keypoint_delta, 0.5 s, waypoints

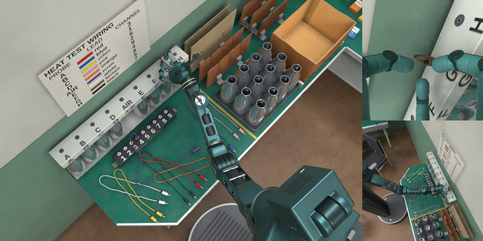R -55 1227 781, -53 42 74, 17 91 -39, 27, tips 0 -21 137, 19 11 136, -19 11 137. Base. Camera 1505, 1 92 39, 100 -1 0

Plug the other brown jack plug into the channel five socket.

R543513451545449531487430533t500500500i499499500m500500500 B500500500
